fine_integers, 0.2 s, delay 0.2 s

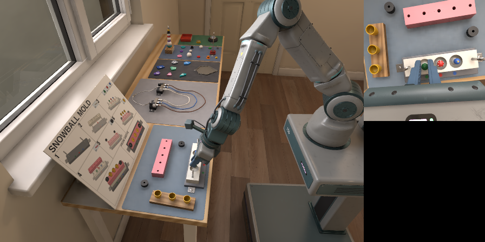R 563 143 70, 41 -7 -91, -16 -99 0, 13. Base. Camera 557 713 740, 6 -76 -64, -100 -6 -3
56334,14312,6999,30256,-2495,6637,1346,0,0,0

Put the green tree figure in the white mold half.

56404,14357,6686,30261,-2483,6641,1135,-2,0,0
